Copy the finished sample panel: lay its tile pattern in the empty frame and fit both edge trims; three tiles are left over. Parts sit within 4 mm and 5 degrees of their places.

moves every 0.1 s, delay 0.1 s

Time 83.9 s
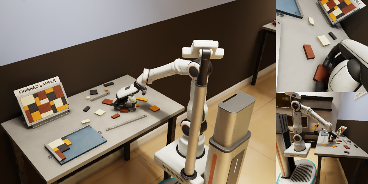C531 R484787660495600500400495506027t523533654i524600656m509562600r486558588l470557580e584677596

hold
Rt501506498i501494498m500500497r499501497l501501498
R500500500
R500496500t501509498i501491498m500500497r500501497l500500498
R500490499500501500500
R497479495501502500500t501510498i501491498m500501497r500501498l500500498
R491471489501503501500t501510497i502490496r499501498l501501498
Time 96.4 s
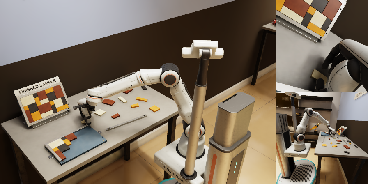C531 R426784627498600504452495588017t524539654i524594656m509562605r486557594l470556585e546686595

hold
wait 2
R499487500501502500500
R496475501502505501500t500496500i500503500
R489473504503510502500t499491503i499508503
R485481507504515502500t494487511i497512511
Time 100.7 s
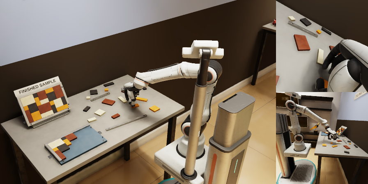C531 R495779670497600505463494593016t524540654i525593656m509562605r486557593l469556584e596677587

R513506506
hold
R500499500
hold
R500500500
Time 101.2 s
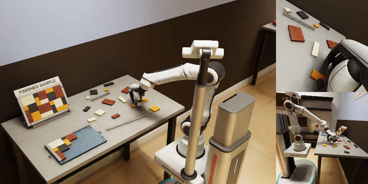C531 R501782673497600505461494592017t524539654i525594656m509562606r486557594l469556585e597678585

R499505500
R498509501
R499510501
R500509500t500504500i500498500
R501506500t500506500i500496500
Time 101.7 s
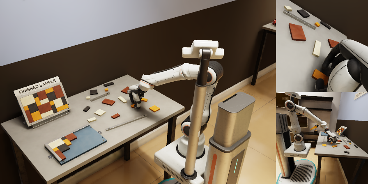C531 R501785673498600505461494592017t524539654i525594656m509562606r486557594l469556585e595678587

R501503500i500495500
Ri500495500
R500500500i500495500
Rt500496500i500499500
Rt500500499i500497498m500500498r500500499l501500499
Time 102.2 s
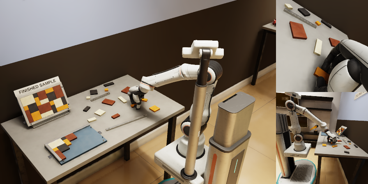C531 R501787673498600505461494592009t524545654i525588657m509562605r486557594l469556585e595677587

Rt501505498i501494497m500499495r500500496l501500496
Rt501511497i502490496
Rt501510497m500500495r500500496l501501496
Rt501510497i502491497m500500495r500500496l501501496
Rm500500496r500500496
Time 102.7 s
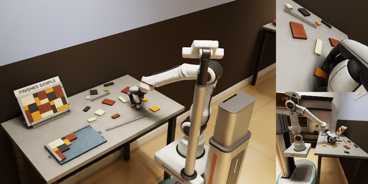C531 R501787673498600505461494592007t525545654i526586656m509561600r486557589l470556580e595677587

Rt501510496i501490496m500500496r500501496l500501497
Rm500500496r500501496l500501497
Rm500500496r500501496l500501497
R501499500m500501496r499501497l500501497
R501496500
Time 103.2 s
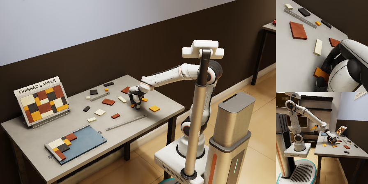C531 R501787673498600505461494592007t524545654i525586656m509561593r486558583l470558575e595677587

R500490500m500502498r499502498l500501498
R497479497
R492472491500499500500
R481477478501498500500r500502499
R470486467502496501500
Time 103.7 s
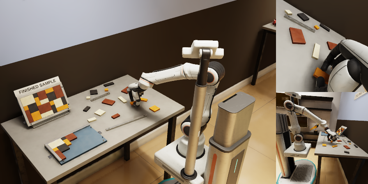C531 R499779671498600506461494592008t524545655i525586656m509563589r486560580l469559572e598678585

R466492463502495501500
R465494462501496501500
R465495462501496501500
R464496461501495502500
R465498461501495502500
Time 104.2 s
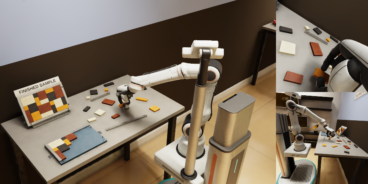C531 R480774653496599510455489588008t524545655i525586656m509563589r486561579l469559572e596677591

R465498461501495502500
R466499462501495502500
R466499462501495502500
R466501462501495502500
R466501463501495502500
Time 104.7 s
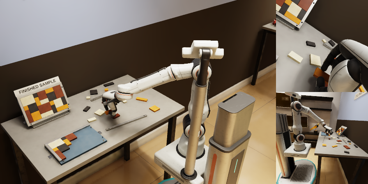C531 R460773632492599514448484584008t524545655i525586656m509563589r486561579l469559572e583677594

R466502462501495502500
R466503462501495502500
R466504462501495503500
R467504463501495503500
R467504464501495503500
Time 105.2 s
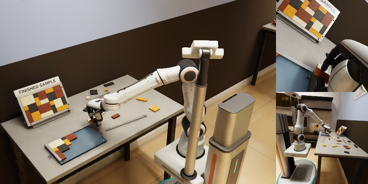C531 R440775612489598517441480578008t524545655i525586656m509563589r486561579l469559572e566679591

R468504465501495502500
R475503472500496502500
R483502480500497502500
R492500491
hold
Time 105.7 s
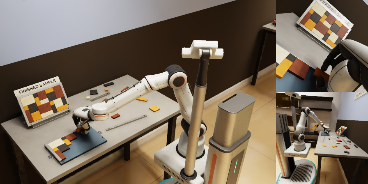C531 R424778595485597519436476573008t524545655i525586656m509563589r486561579l469559572e552684586

hold
hold
R497504503
R494509505
R496511504
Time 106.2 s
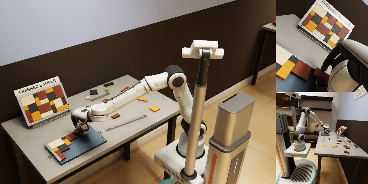C531 R422778595484597518436476573008t524545655i525586656m509563589r486561579l469559572e551684585

R499509502500500501500
R499506500
R498504500
R497501500
R496500500t501508496i501493497
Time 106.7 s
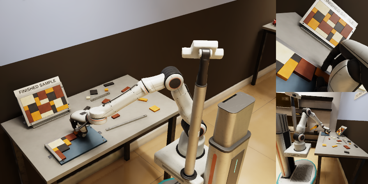C531 R420783596484597518436476573008t524545655i525586656m509563589r486561579l469559572e548685585

R496499500t500503499i500498499
R497498500t501500500i500501500
R498497500t501499500
Rt501498500i500503500
Rt500497500i499503500
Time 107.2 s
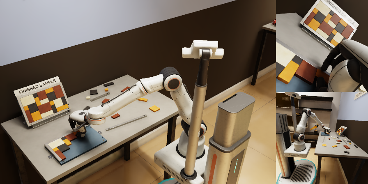C531 R418783596484597518436476573010t524544655i525586656m509563589r486561579l469559572e546686585

Rt500498500i499504500m500499505r500499502l500499502
Rm500499508r500497509l501497508
R501498500m500500508r500499507l500499506
R501497500i500501500m500500509r500499503l500499503
R502492499m500499508r500500503l501498504
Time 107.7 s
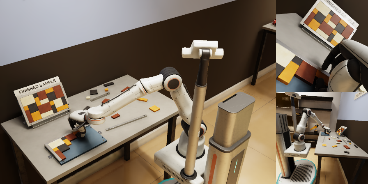C531 R418783596484597518436476573014t524541655i525591656m509562597r486559587l469557578e546686585

R503485501t500498500i500503500m500499505
R506477510499502499500m500500502r500501504l501500505
R510474522497504498500r500500503l501500502
R515481534496506497500m500500501l500500502
R519490543495507496500r500499502l500500501
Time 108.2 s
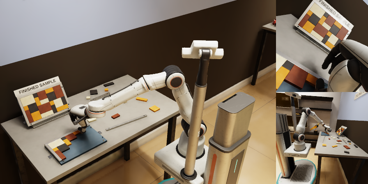C531 R421774600486598517438478575017t524540655i524594656m509562605r486559591l470555584e551684587

R520500546495507495500
R519507546495508496500r500499501
R518516542495508496500r500499501
R516521538496507497500
R512519529498505498500
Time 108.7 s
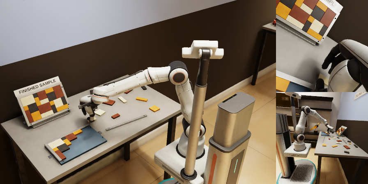C531 R432776624495600507448491585017t524539655i524594656m509561605r486557594l469555585e556682594

R509515519499503498500
R505507509
R503501503500501500500
hold
hold
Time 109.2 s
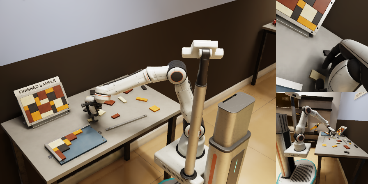C531 R436783633497600504453495588017t524539655i524594656m509561605r486557594l469555585e555682596

hold
hold
R501500499
hold
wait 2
R500501499500497500500
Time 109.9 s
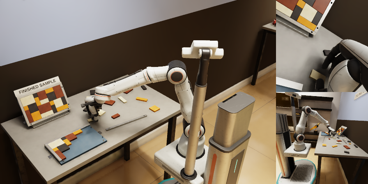C531 R436783632497600505453495588017t524539655i524594656m509561605r486557594l469555585e555682596

R498504498500494500500
R498508498500495500500
R500511499t500503500i500497500
R501508500t500505500i500495500
R501503500i500495500
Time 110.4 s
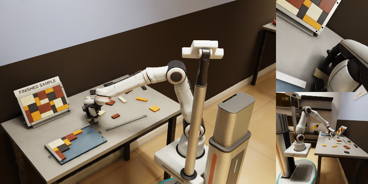C531 R435787632498600504447495585016t524540655i524594656m509561605r486557594l469555585e554682596

Ri500495500
Rt500502500i501495500
Rt500502500i501495500
Rt500500499i500498499r500500499
Rt501504498i501495497m500500496r500500496l501501497
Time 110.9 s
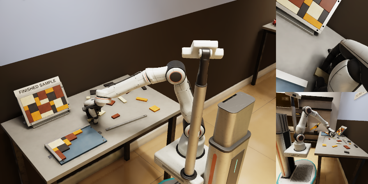C531 R435788632497600504447495585008t524544655i525587657m509561605r486557594l469555585e554683596

Rt501508496i501492495m500499495l501501496
Rt501509496m500500495r500500496l501501496
Rt501510496i502490496m500500495r500500496l501501496
Rm500500495r500500496
Rm500500496r500501496l500501497
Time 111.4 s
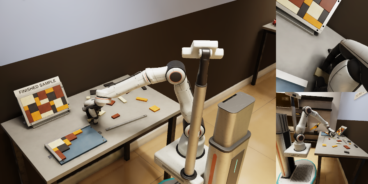C531 R435788632497600504447495585007t525545654i525586656m509561599r486557588l470557579e554683596

Rm500500496r500501496l500501497
Ri501491496m500500496r499501496l500501497
R501498501
R501494501m500501497r499501497l500501497
R501488499
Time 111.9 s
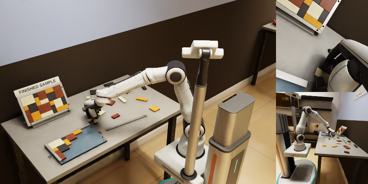C531 R435788632497600504447495585007t525544654i525585656m509561592r486558582l469558575e554683596

R500477493501499501500m500502498r500502498l500501498
R498469484
R495473468502497501500
R492483454504496502500
R491490448504496503500
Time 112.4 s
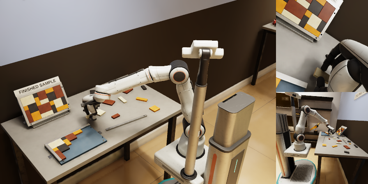C531 R433776624496600506445492583008t525545654i525585656m509564589r486560580l469560572e557681594

R491494446504495503500
R491499447504495503500
R491503447503496503500
R491506447503496504500
R491508449503495504500
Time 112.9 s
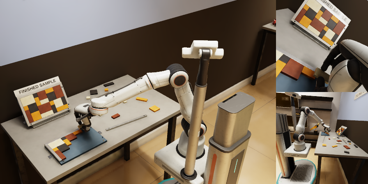C531 R426774595489598515440482578008t525545654i525585656m509564589r486560580l469560572e553683586

R493507460502496503500
R496506472501497502500
R498503486
R500500497
hold
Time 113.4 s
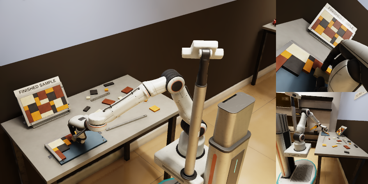C531 R422778576484597519436475573008t525545654i525585656m509564589r486560580l469560572e548686579

hold
hold
R498504504
R496509507
R497511506
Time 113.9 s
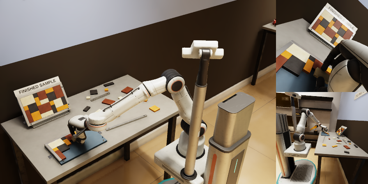C531 R421778577484597518436476573008t525545654i525585656m509564589r486560580l469560572e548686579

R499509503
R499506501
R497504500
R496501500
R496500500t501508497i501493497r500501500
